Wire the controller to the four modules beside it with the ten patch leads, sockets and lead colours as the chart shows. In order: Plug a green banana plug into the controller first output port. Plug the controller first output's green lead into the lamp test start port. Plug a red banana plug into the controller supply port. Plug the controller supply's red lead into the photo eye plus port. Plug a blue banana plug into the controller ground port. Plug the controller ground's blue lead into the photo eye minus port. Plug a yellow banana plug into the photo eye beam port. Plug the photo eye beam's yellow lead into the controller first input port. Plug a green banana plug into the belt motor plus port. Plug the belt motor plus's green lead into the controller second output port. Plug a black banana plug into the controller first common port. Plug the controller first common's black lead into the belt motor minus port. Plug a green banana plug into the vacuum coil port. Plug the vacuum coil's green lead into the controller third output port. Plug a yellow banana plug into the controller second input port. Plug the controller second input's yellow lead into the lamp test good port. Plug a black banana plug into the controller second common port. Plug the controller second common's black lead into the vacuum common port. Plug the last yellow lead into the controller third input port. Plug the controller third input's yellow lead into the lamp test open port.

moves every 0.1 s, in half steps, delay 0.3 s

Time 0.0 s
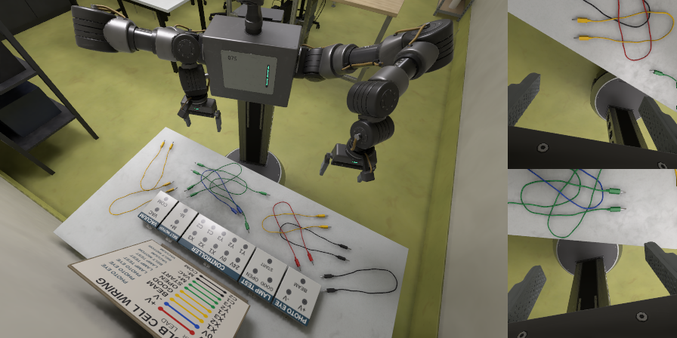C558 R456664399500600500402500521110e396582409 L572656341500600500402500521110e611577389

hold
B500500502
B500500509
B500500519
B500500529
L506500502 B500500537
B500500546
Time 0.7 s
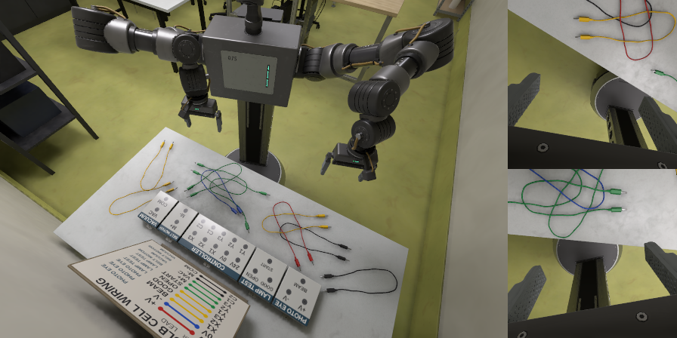C558 R457664398500600500402500518110e398582406 L575656342500600500402500518110e613577391

R502500501 B500500554
R502500501 B500500561
L502500501 B500500566
B500500573
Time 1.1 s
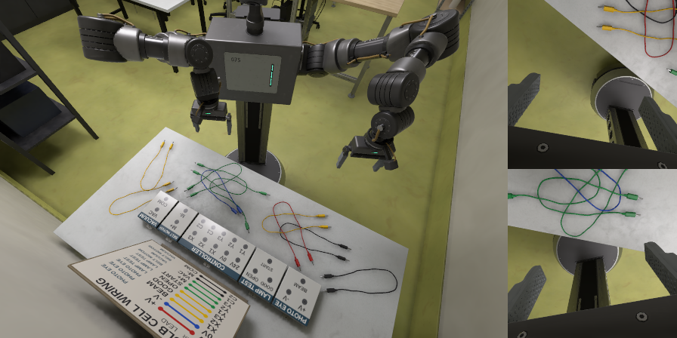C558 R469664392500600500400500506110e409582393 L593656353500600500400500506110e624577406

R502498501 B500500578
L501500503 B500500580
B500500583
B500500584
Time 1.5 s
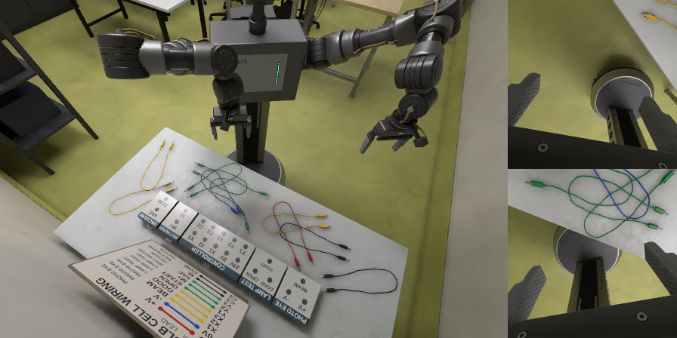C558 R489664387500600500401500485110e429582375 L619656374500600500401500485110e637577432

B500500586
B500500585
B500500582
B500500578
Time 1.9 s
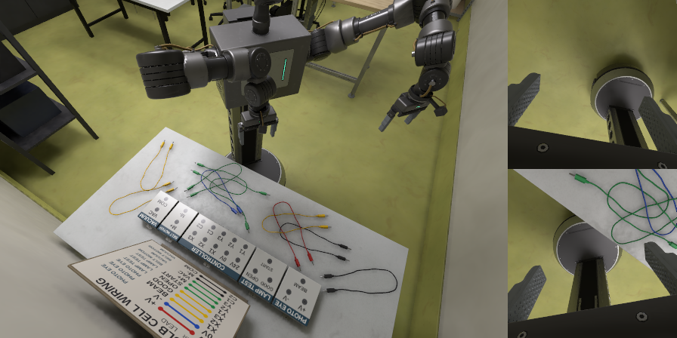C558 R513664386500600500408500461110e458581360 L642656405500600500408500461110e646577466

B500500574
B500500570
B500500565
B500500559
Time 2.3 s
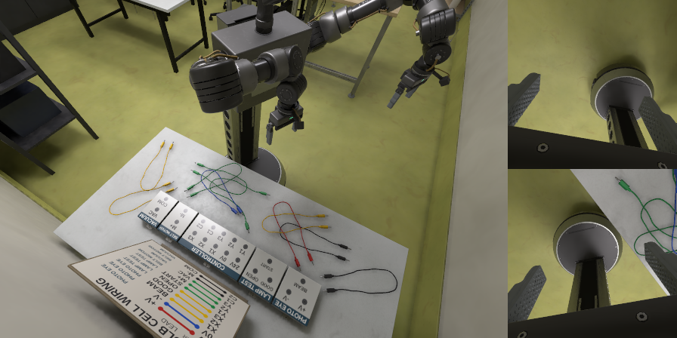C558 R535664390500600500419500441110e487581352 L656657438500600500419500441110e646577499

B500500551
R498500499 B500500542
L497498497 B500500533
L498498495 B500500524
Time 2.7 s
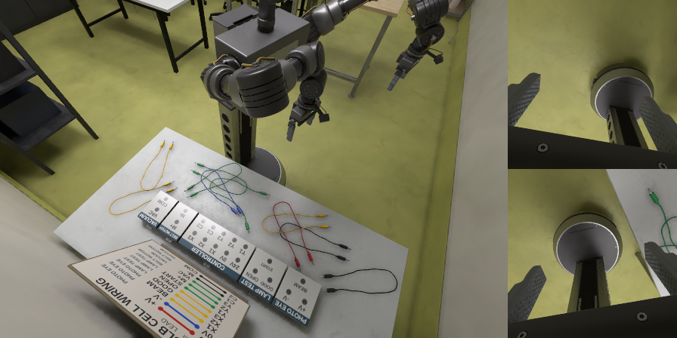C558 R550664397500600500431500428110e510581351 L661657466500600500431500428110e640577523

B500500515
R497500497 L499500496 B501500506
B507500501
B518500499
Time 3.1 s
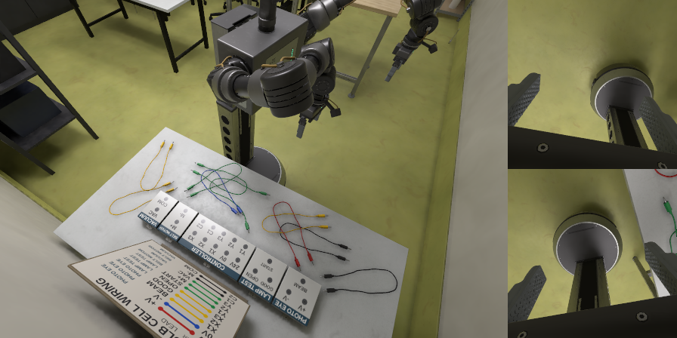C558 R556664400500600500436500423110e520581352 L662656477500600500437500423110e637577533

R503502497 B531500498
B543500498
B553500498
B560500498
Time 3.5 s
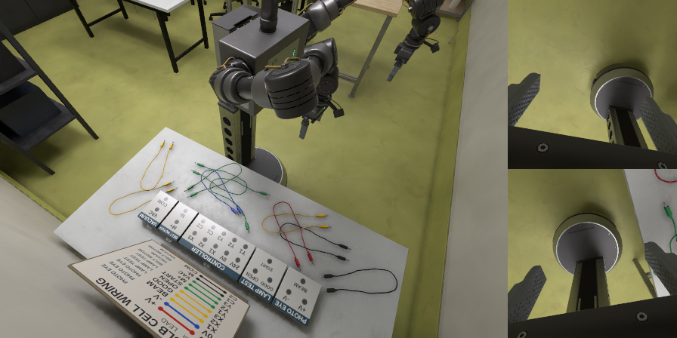C558 R561664396500600500437500423110e525581347 L666656473500600500437500423110e642577529

B564500498
B566500498
B566500498
B562500498
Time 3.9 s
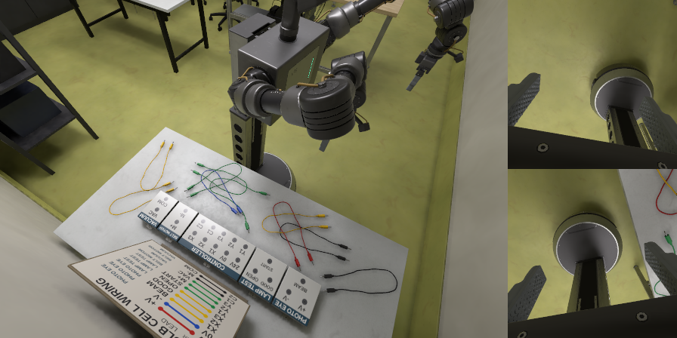C558 R580664380500600500436500423110e543582332 L686656456500600500436500423110e661577513

B556500498
B548500499
B538500499
B525500499
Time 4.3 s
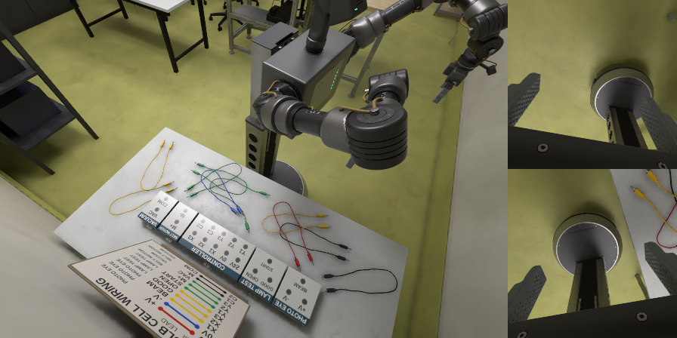C558 R600665363500600500436500423110e563582315 L706657439500600500436500423110e681577495

B513500499
B504500498
B500500493
L497498503 B499500484
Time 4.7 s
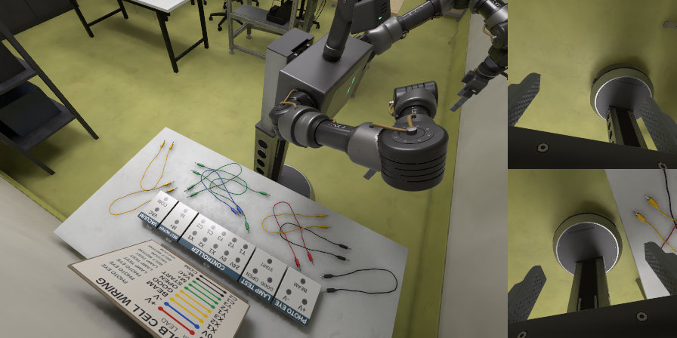C558 R609665355500600500436500424110e571582308 L715657430500600500436500423110e691577487

B499500475
B500500467
L499500496 B500500460
R496500499 B500500453
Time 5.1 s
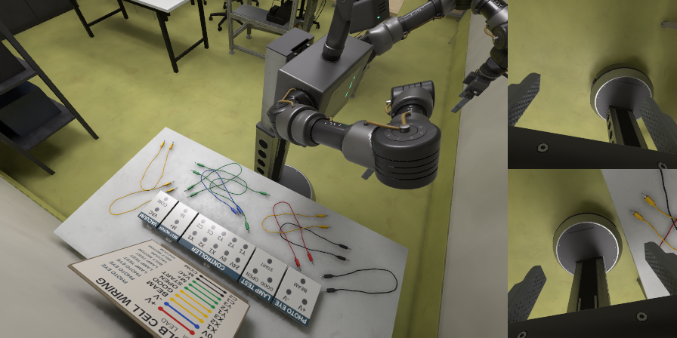C558 R605664354500600500432500426110e566582307 L714656425500600500433500426110e692577482

L498498499 B500500447
L498498499 B500500441
L499500497 B500500434
B500500430
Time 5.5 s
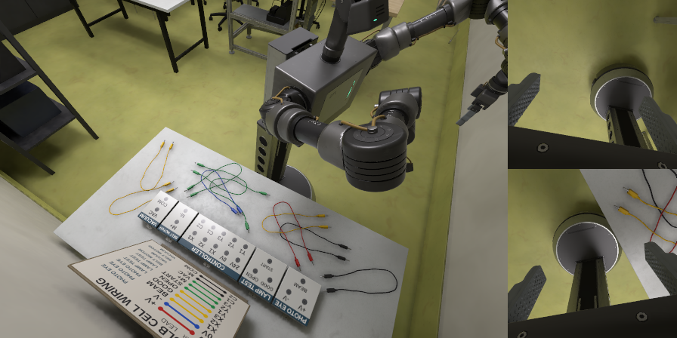C558 R593664348500600500423500436110e548582307 L711656404500600500423500436110e697577464

B500500425
L498498499 B500500421
B500500418
B500500416
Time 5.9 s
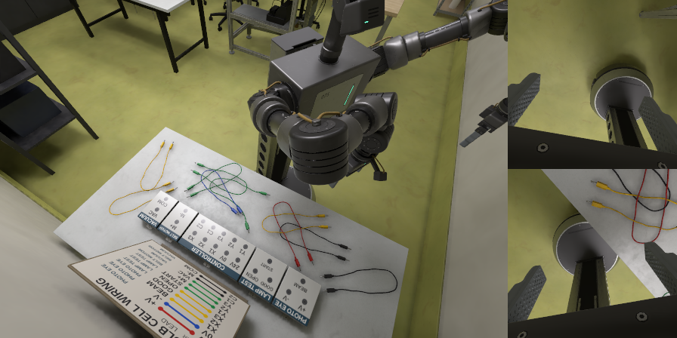C558 R574664343500600500412500453110e522582312 L701657373500600500412500453110e699577435

B500500415
B500500414
B500500414
B500500413
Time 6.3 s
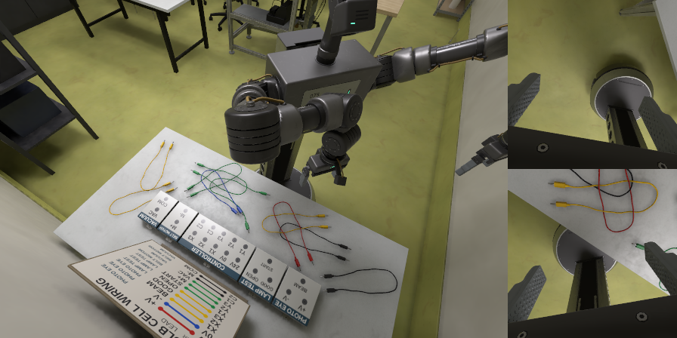C558 R551664342500600500403500475110e493582325 L681656341500600500403500475110e694577401

R497500501 B500500415
B500500417
B500500420
B500500424
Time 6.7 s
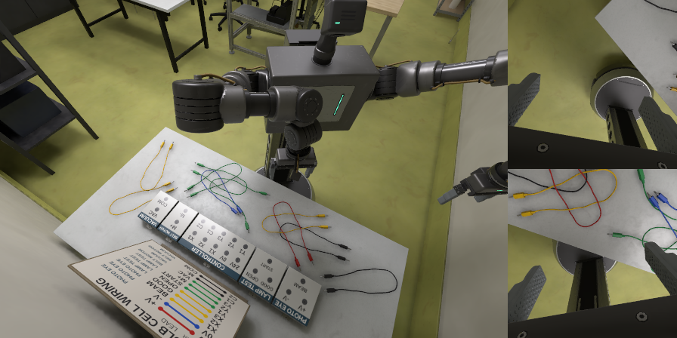C558 R527664347500600500400500500110e466582344 L653656313500600500400500500110e680577368

B500500429
R502498501 B500500434
B500500438
B500500444
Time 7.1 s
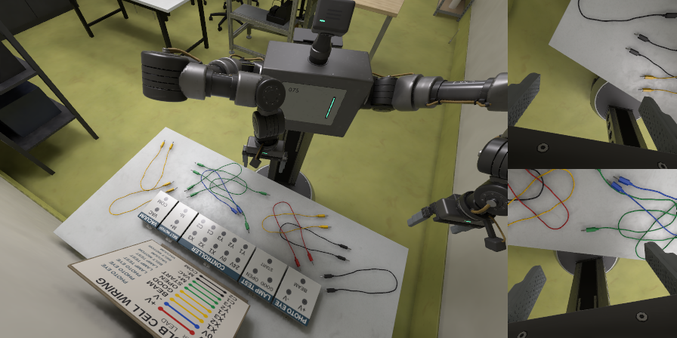C558 R507664356500600500403500523110e447582367 L622656295500600500403500522110e662577342

B500500451
L502500501 B500500459
L504500501 B500500465
R503500499 B500500473
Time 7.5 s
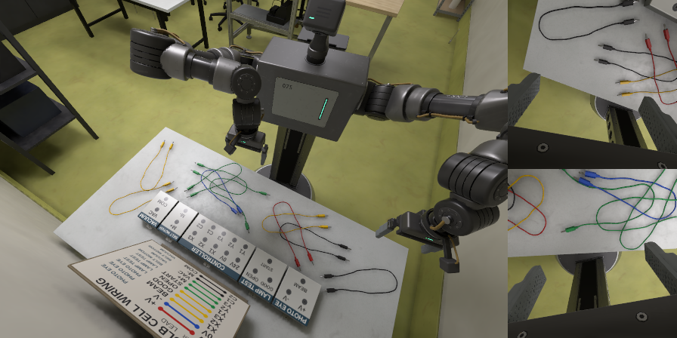C558 R494664366500600500408500538110e437582387 L598656287500600500408500538110e644577327

B500500482
B500500489
R503500499 L504500499
hold
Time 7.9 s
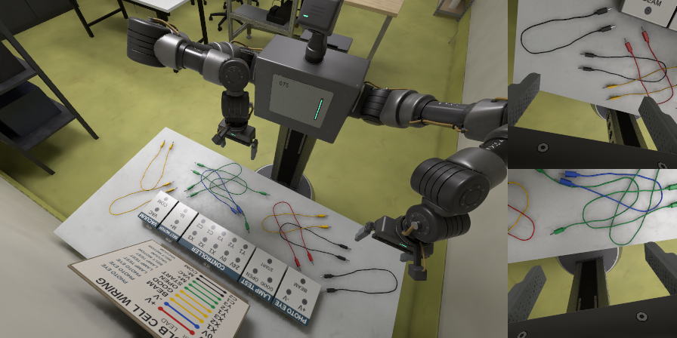C558 R488664371500600500411500546110e434582397 L585656284500600500411500546110e635577320

L502500501
hold
hold
R511528498499514491460e493514495 L514500522504510501460
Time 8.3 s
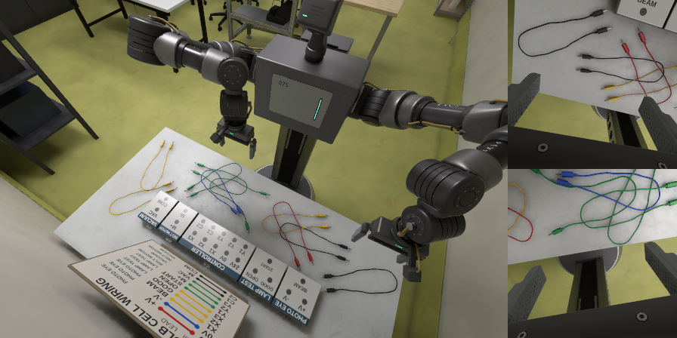C558 R488664372500600500412500547110e433582398 L585656284500600500412500547110e634577319

R525556494496532482460 L530500542511522504460
R530582494497546473460 L537502551518536509460
R530596494499554468460 L534502548523548514460
R524600493503562463460 L531502545524552517460
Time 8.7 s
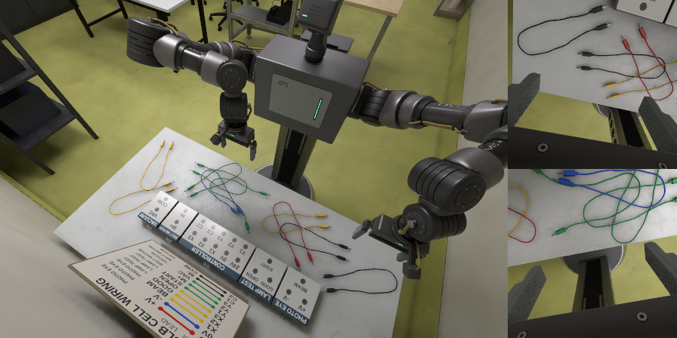C558 R490670371506600499417505555101e432585396 L587656288499600503415497553100e639577321

R521596495506566458460 L529500544522550516460
R519586494510566455469e434626538 L530500547516540514469e535508516
R520580497512566453500 L530500547511528510500
R520574497519564454500 L521498531506514506500
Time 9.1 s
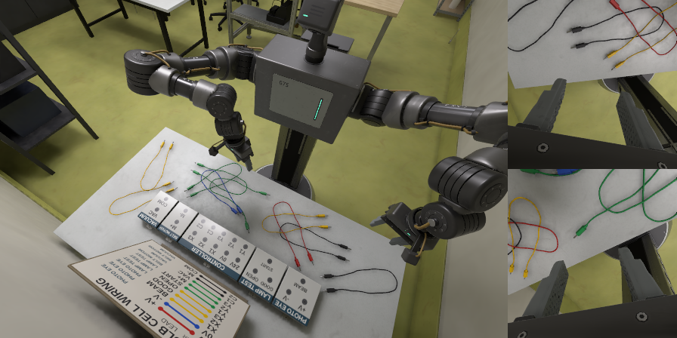C558 R496689369528596493450521584043e420609395 L594657297492598520439479576043e648581323

R521576495524562451500
R522582491525556454500 L500500500
R524586492524548457500 L498502499501500498500
R526584492518534468500e503598535
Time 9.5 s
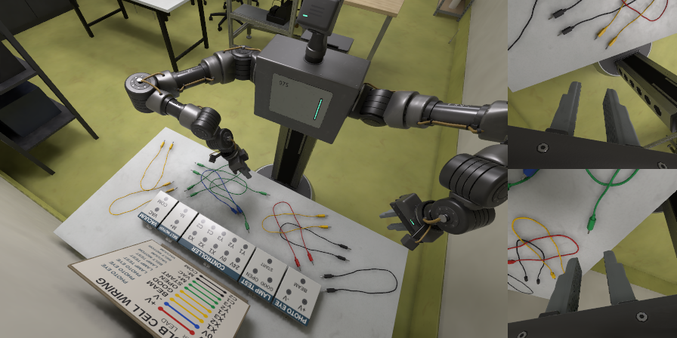C558 R501705368554583486499517598026e410635406 L599657303490596526451472582026e653582326

R526572492512520479500 L502500501
R518544496
R507518498
R501502498500502500500
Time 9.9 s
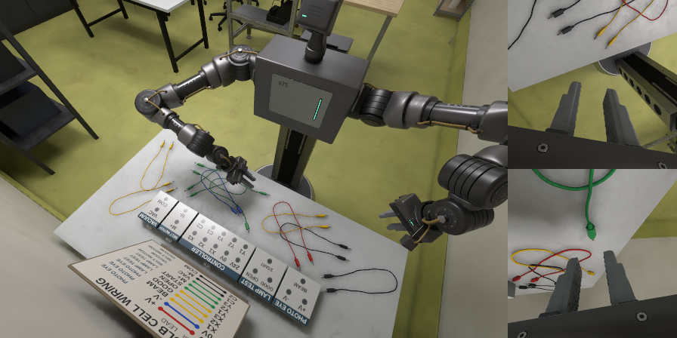C558 R506722367567571481526501597026e409655414 L598657303490596526451472582026e653582325

hold
hold
hold
R514508496
